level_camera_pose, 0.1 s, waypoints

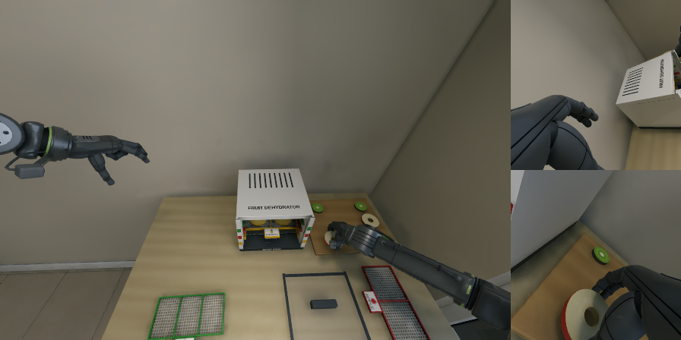R 301 663 344, 0 100 0, 6 0 100, 64, tips 13 0 105, 20 78 105, 5 77 105, -8 34 52, -18 33 47. L -311 297 334, 15 98 15, -68 21 -70, 77, tips 13 6 104, 20 -84 105, 5 -84 105, -8 -33 55, -18 -33 50. Base. Camera 718, 0 67 74, 100 0 0
R575666336500600500506500600064t500500500i500500500m500500500r500500500l500500500 L422574333515598515432521430077t500500500i500500500m500500500r500500500l500500500 B500500500

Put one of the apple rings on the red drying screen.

R588664324500600500531500595050t500504501m500496500l500501499 L422574333515598515432521430078t500501500i500499500r500500499
